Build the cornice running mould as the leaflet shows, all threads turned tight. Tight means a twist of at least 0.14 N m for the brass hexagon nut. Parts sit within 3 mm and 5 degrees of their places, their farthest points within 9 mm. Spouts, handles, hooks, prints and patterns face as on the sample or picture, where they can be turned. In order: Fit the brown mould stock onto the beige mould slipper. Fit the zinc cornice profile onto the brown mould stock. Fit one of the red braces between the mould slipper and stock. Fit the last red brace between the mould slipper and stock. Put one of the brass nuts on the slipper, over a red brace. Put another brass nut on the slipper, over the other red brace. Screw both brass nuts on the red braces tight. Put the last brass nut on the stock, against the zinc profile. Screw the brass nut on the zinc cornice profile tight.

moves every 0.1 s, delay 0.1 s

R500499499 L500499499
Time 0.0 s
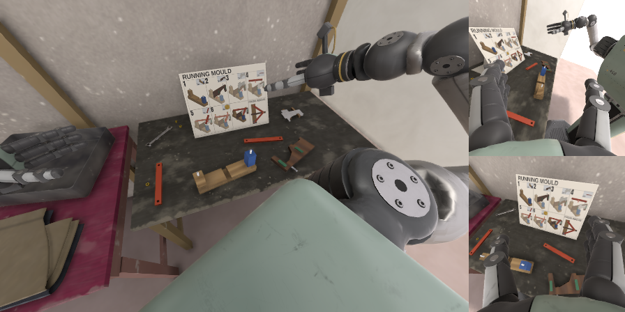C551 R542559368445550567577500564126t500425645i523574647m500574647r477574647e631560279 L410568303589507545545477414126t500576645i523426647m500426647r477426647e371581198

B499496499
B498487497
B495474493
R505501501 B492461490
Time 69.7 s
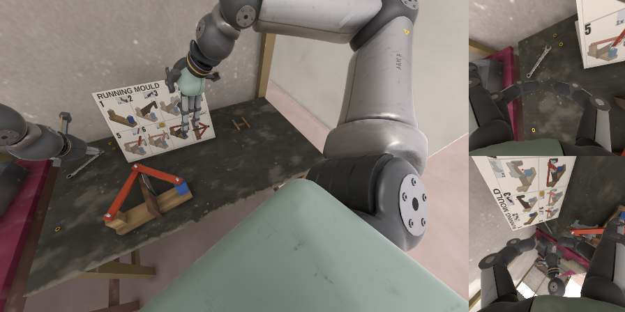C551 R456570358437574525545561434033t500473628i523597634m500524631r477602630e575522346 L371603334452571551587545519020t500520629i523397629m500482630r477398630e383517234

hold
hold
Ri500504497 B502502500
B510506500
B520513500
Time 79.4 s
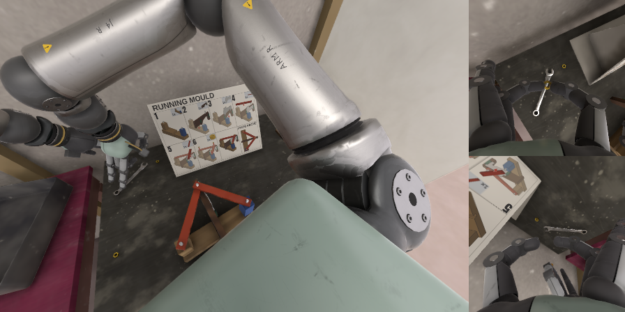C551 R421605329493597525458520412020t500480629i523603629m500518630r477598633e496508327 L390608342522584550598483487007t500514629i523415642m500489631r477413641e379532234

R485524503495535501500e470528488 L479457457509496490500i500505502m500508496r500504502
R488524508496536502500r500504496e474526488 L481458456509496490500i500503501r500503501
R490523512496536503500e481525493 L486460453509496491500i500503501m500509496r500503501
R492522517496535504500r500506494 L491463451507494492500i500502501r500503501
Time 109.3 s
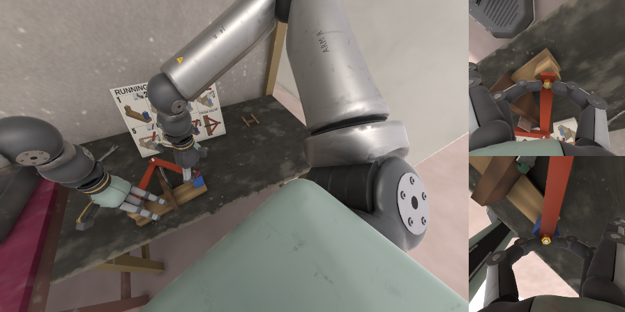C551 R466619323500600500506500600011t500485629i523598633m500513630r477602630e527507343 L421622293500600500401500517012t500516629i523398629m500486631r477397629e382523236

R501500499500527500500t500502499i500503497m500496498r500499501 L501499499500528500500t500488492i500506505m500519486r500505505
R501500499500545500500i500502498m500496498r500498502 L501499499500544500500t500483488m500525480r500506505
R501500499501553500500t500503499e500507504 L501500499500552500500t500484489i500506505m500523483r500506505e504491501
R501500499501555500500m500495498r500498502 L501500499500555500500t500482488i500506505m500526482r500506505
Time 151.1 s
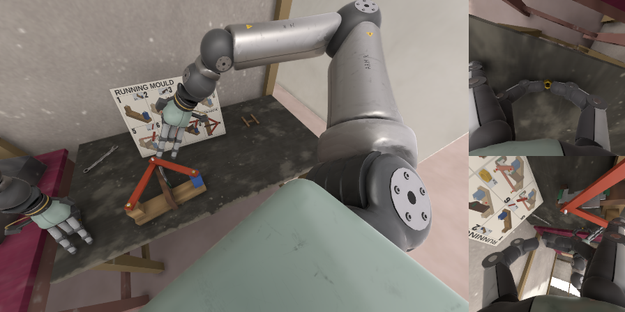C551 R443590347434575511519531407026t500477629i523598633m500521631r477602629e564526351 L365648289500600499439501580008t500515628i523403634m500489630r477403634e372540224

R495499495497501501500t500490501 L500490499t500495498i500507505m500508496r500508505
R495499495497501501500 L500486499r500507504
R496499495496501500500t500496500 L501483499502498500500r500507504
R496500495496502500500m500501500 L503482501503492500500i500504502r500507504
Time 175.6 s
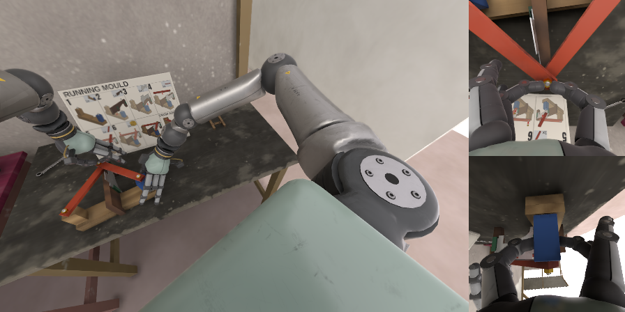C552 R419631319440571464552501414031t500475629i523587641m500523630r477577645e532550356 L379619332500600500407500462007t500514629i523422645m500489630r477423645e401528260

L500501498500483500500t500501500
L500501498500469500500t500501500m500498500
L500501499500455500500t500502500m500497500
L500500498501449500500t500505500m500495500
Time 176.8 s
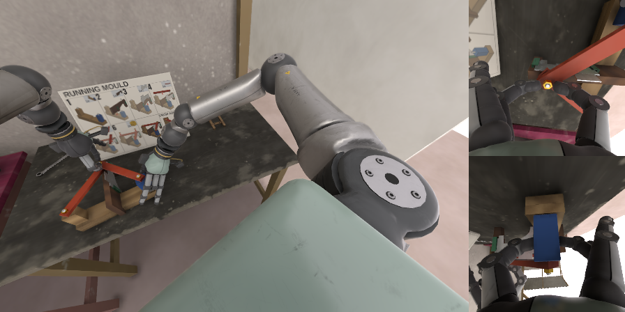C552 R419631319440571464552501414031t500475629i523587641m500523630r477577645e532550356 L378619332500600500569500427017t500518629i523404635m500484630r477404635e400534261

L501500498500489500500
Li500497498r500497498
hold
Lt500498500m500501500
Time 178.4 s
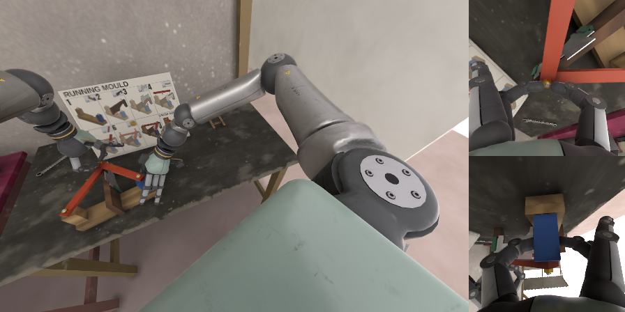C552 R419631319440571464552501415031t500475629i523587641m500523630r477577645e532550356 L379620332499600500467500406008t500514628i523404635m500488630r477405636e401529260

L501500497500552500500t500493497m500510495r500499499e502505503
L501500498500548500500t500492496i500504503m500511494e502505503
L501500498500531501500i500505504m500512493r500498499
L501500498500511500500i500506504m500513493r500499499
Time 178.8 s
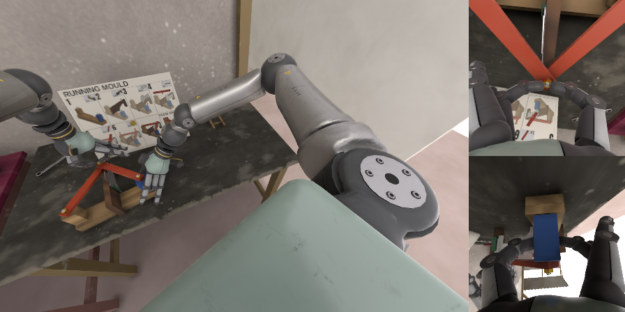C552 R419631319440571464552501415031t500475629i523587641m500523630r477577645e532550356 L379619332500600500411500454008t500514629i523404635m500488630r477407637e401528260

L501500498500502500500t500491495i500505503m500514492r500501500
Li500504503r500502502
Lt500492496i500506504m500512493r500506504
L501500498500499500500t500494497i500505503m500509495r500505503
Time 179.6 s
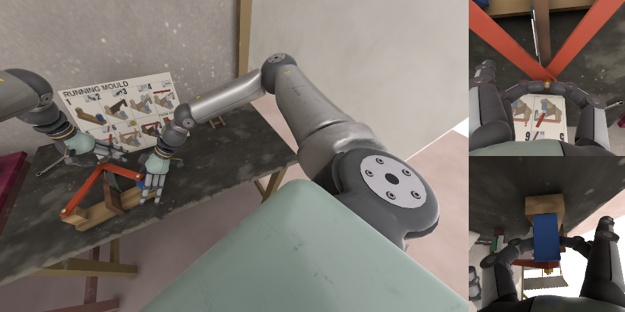C552 R419631319440571464552501414031t500475629i523587641m500523630r477577645e532550356 L379619332500600500409500459008t500514629i523413641m500488630r477411639e401528260

L500500499500467500500m500498500
L500500499501452500500t500504500m500496500
L500500498501445500500t500504500m500496500e500511504
L500500497500444499500t500504500e502508504
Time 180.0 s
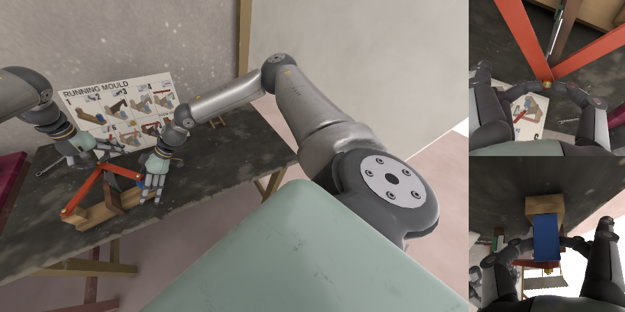C552 R419631319440571464552501414031t500475629i523587641m500523630r477577645e532550356 L379619332499600500437500422012t500516629i523410639m500486630r477408638e400532261

L501498498500444499500t500502500i500497498m500499500r500497498e504504504
L501499498500444500500i500492495r500494495e504504504
L500499498500444500500t500499500i500490493r500492494e503503503
L500499498501444500500i500491493r500493494e502502503
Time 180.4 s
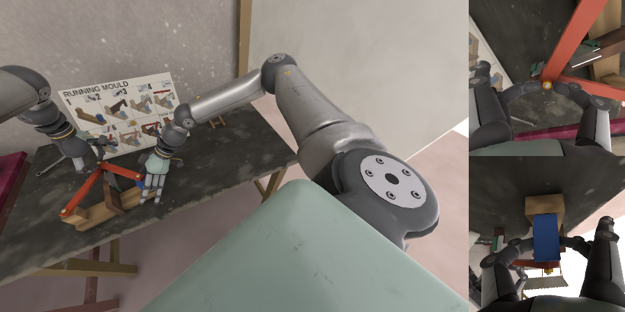C552 R419631319440571464552501414031t500475629i523587641m500523630r477577645e532550356 L379620332500600500526500403018t500519629i523405636m500484630r477405635e400533261

L500499498501443500500r500495496
L500500498500447500500i500497497r500497497e503509504
L500500497500467499500i500496496
Rt500506498 L501498498500488500500
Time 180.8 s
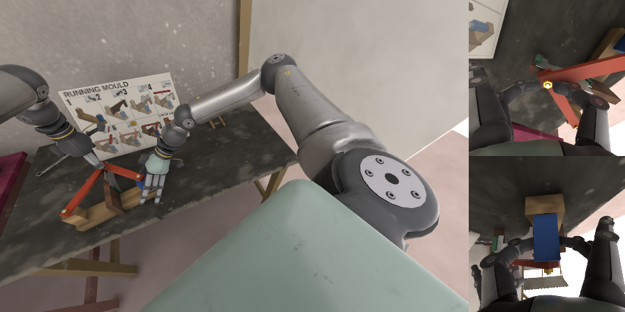C552 R419631319440571464552501415031t500475629i523587641m500523630r477577645e532550356 L378620332500600500586500450017t500518629i523401632m500484630r477399630e400535261

Li500497498r500499499
Rm500488494 L501500498500500500500
Li500496497
Li500498498
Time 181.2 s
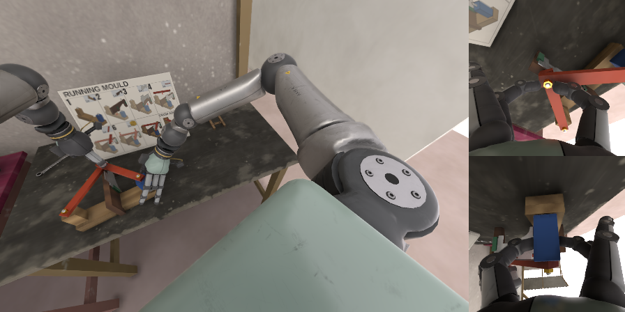C552 R419631319440571464552501414031t500475629i523587641m500523630r477577645e532550356 L378620332500600500589500454017t500518629i523399631m500484630r477398629e400535261

Lt500499500m500501500
L502499497500503500500t500495500m500505500
Rt500507497m500487494 L502499497500506500500
L501499498501511500500t500501500m500500501
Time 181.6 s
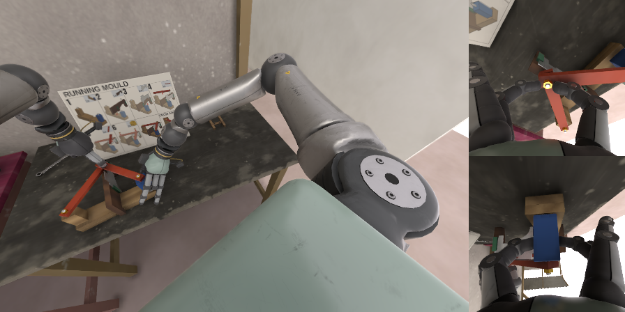C552 R419631319440571464552501414031t500475629i523587641m500523630r477577645e532550356 L379620332500600500587500451013t500516629i523400631m500486630r477398629e400535261

L500499498501517500500t500494496i500499499m500510494r500501501
L500499498500533501500t500485490i500502501m500523483r500503503
L501499499500548501500t500484490i500504503m500523483r500504504
L502500499500555500500i500504503m500522485r500506505e507488502
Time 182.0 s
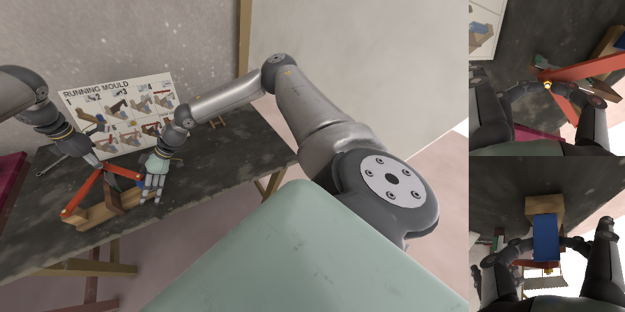C552 R419631319440571464552501414030t500475629i523587641m500523630r477577645e532550356 L378620332500600500570500429008t500514628i523401633m500489629r477399630e399533261

L502500498500556500500t500484490i500502502m500523484r500506505
L502500498500556500500i500501501m500524483r500506505e505497503
L501500498500556500500i500501500r500507505e502506504
L501500498500557501500t500487491i500503502m500521486r500507504
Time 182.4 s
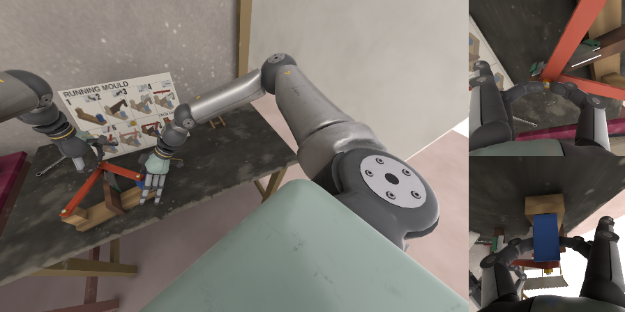C552 R419631319440571464552501414030t500475629i523587641m500523630r477577645e532550356 L378619332500600500495500400007t500513628i523407638m500488630r477405635e401528260

L501500498500556501500t500489493m500518489r500507504e502503503
L502500498500557501500t500491494i500506503m500515491r500507504e502505504
L502501498500553500500t500492495i500505503m500513492r500507504e501506503
L501501498500533500500t500493496m500511494r500507504
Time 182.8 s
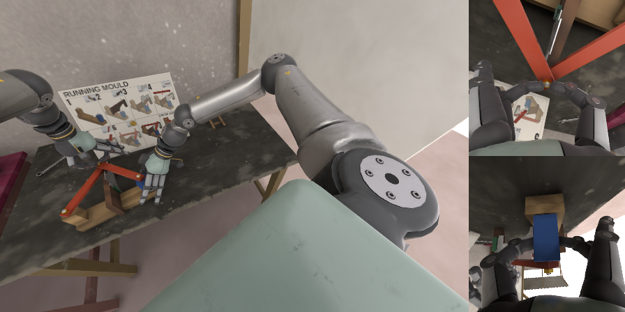C552 R419631319440571464552501414031t500475629i523587641m500523630r477577645e532550356 L379620332500600500422500438007t500513628i523411640m500489630r477413640e400528260

Lt500494496i500505503m500510494r500507503
Li500504502m500510495
L501500498500500500500
Lr500501501
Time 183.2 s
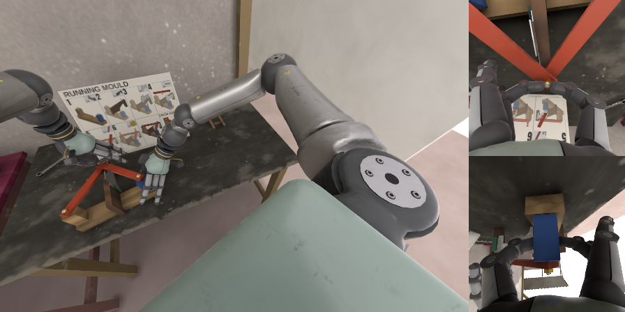C552 R419631319440571464552501414030t500475629i523587641m500523630r477577645e532550356 L379620332500600500407500464008t500514628i523418644m500489630r477422645e400528260

Lt500493496i500502501m500511494
L501500498500499500500t500495497m500508496
L501500498500496500500t500498499i500501500m500503499
L501500498500493500500t500501500i500499500m500499500r500500499
L501500498500489500500
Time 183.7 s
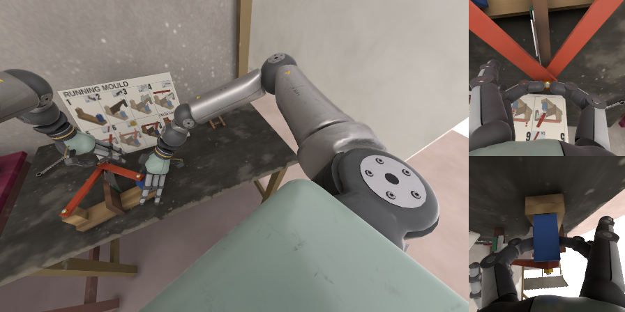C552 R419631319440571464552501414030t500475629i523587641m500523630r477577645e532550356 L379619332500600500409500459008t500514628i523419644m500489630r477422645e400529260

L501501498500483500500t500501500
L500500498500469500500t500502500m500498500
L500500498500454500500t500504500i500499499m500496500r500498499
L500500498500447500500t500504500e502512505
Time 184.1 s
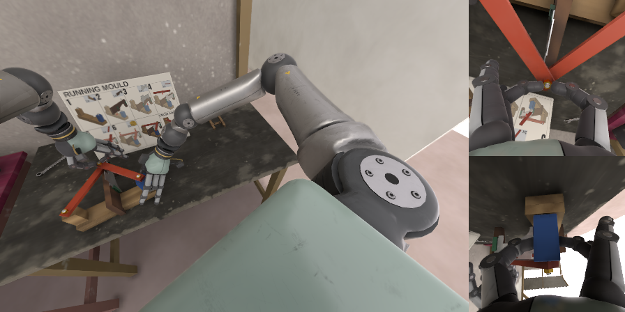C552 R419631319440571464552501414030t500475629i523587641m500523630r477577645e532550356 L379620332500600500428500430011t500515628i523418644m500487630r477422644e400531260

L500500498500446499500e502507503
L500498498501447500500t500501500i500492495r500492496e503503504
L500499498501446500500i500488492m500499501r500489494e502503503
L501499498501447500500t500500501i500487491r500483490e502503503
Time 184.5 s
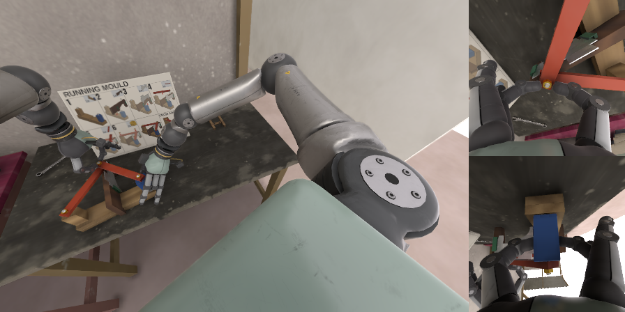C552 R419631319440571464552501414030t500475629i523587641m500523630r477577645e532550356 L379620332500600500500500400017t500518628i523414641m500484630r477418642e400533261

L500499498500446500500i500487491r500488492e504504504
L500499498500446499500i500491493r500491494e504504504
L500500498500450500500i500494495r500494495
L500500497500468500500i500497497
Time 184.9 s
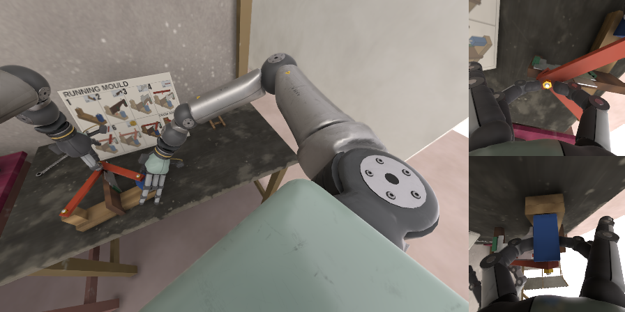C552 R419631319440571464552501414030t500475629i523587641m500523630r477577645e532550356 L378619332500600500577500437017t500519629i523400631m500484631r477402633e400534261

Li500498498r500496497
hold
hold
L501498499501503500500t500496500m500503500r500499499
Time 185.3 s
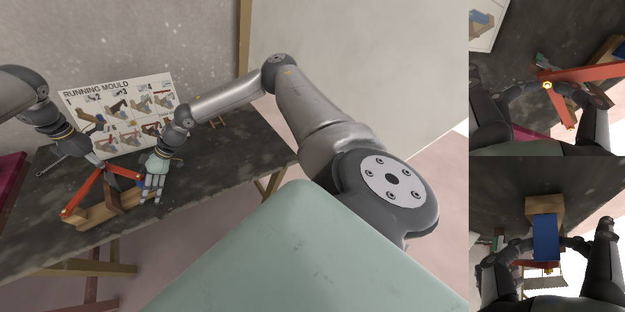C552 R419631319440571464552501414030t500475629i523587641m500523630r477577645e532550356 L378620332500600500583500445017t500519629i523398629m500484631r477398630e400535261

L501498499501506500500t500495500m500505500
L501499498500511500500t500495500
L501500498500517500500t500494496i500502502m500510494r500501502
L501499499500532501500t500491494i500504503m500514491r500503503
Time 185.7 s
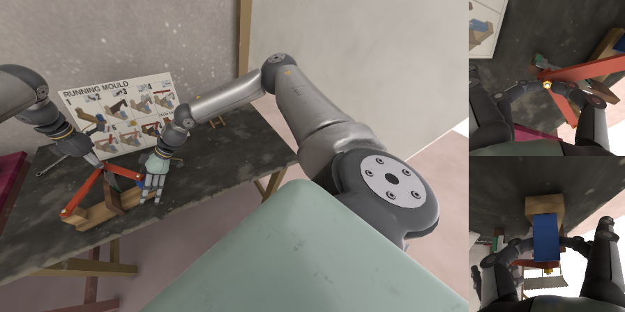C552 R419631319440571464552501414030t500475629i523587641m500523630r477577645e532550356 L378619332500600500573500432009t500514629i523398629m500488630r477398629e399534261

L501499498500546501500t500494496i500505504m500509494r500504504
L501499498500552500500t500492496i500506504m500511494r500506505
L501499498500553500500i500504503m500512494r500506505e507489503
L501500498500554500500t500491495i500504503m500513493e506493503
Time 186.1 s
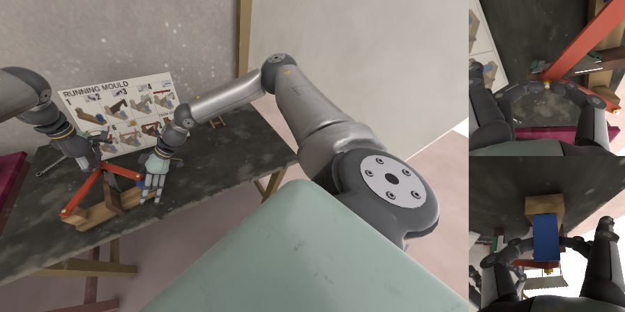C552 R419631319440571464552501414030t500475629i523587641m500523630r477577645e532550356 L379620332500600500509500400008t500514628i523404634m500489630r477403634e401529260

L501500498500554500500m500514492r500505503e504499503
L501500498500554500500t500490494i500504503m500515491r500504503e502504503
L501500498500554501500i500505503m500516491r500505503e502504503
L501500498500553501500i500506504m500515491r500507504e502504503
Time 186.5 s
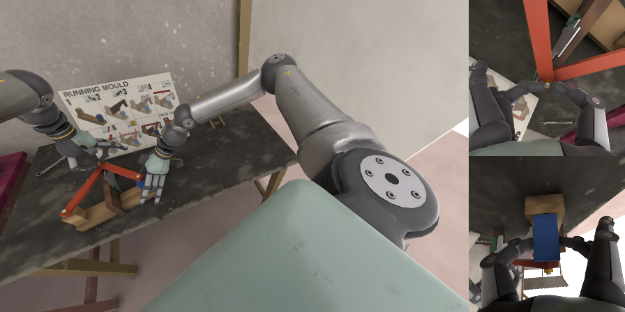C552 R419631319440571464552501414030t500475629i523587641m500523630r477577645e532550356 L379620332500600500442500418007t500514629i523407636m500489630r477408637e401529260

L501500498500550500500t500491495i500506504m500514493r500506504
L501500498500531500500t500492496i500505503m500512494r500507504
L501500498500511500500t500493496i500506503m500510495r500507504
L501500498500502500500t500494497i500506503m500508496r500504502
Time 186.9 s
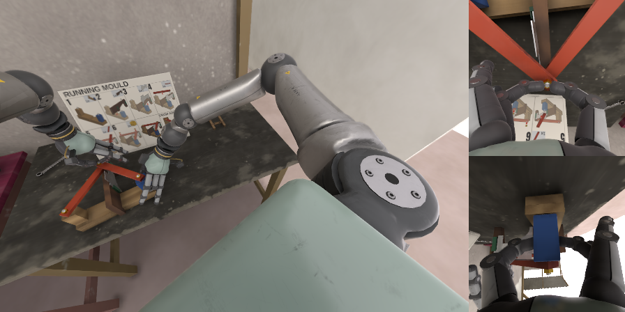C552 R419631319440571464552501414030t500475629i523587641m500523630r477577645e532550356 L379619332500600500407500463007t500514629i523414641m500489630r477417643e401527260

Lt500495498i500505503m500506497r500503502
L501500498500499500500t500497498i500502501m500504498
L501500498500497500500t500499499i500499499m500502499r500501500
L501501499500494500500t500501500i500497498m500499500r500499499
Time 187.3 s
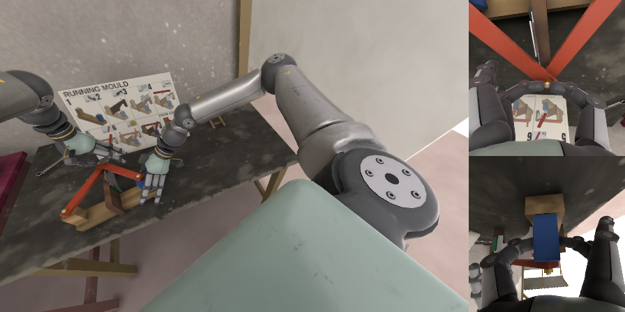C552 R419631319440571464552501414030t500475629i523587641m500523630r477577645e532550356 L379619332500600500408500462007t500514629i523418643m500489630r477419644e401527260

L501501499500489500500
L500500498500482500500t500501500
L500500498500468500500t500502500m500498500
L500500499501453500500t500504500m500496500
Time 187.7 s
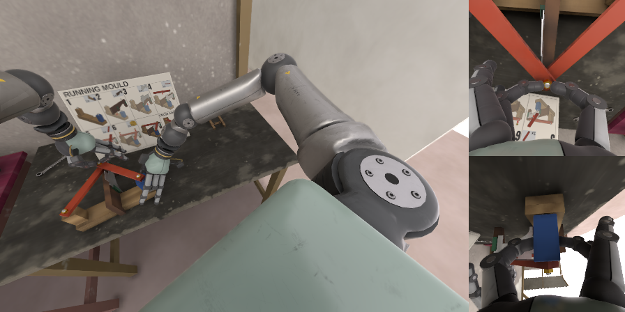C552 R419631319440571464552501414030t500475629i523587641m500523630r477577645e532550356 L379620332500600500423500437010t500515629i523416641m500488630r477418643e401530260

L500500498500446500500t500505500m500495500
L500499498500445499500m500497500e502512505
L501499498500445500500t500502500i500493496r500491495e503504503
L500499498500445500500t500499500i500491495r500487492e503501502
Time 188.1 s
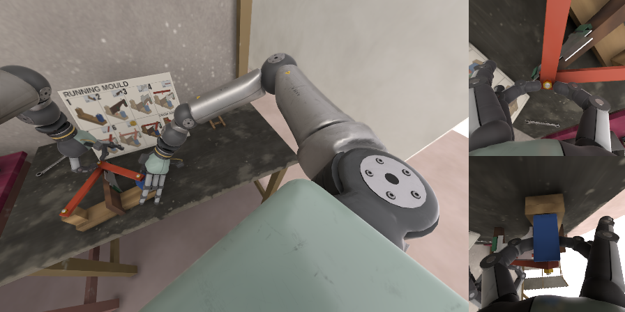C552 R419631319440571464552501414030t500475629i523587641m500523630r477577645e532550356 L379620332500600500493500400018t500519629i523415641m500484630r477417643e400533261

L500499498500445500500t500499500i500486491r500487491e504501503
Rt500508496 L500499498501445500500i500489493r500488491
L500499498501445500500i500491493r500491493e501506503
L500500497500449499500i500495496r500493495
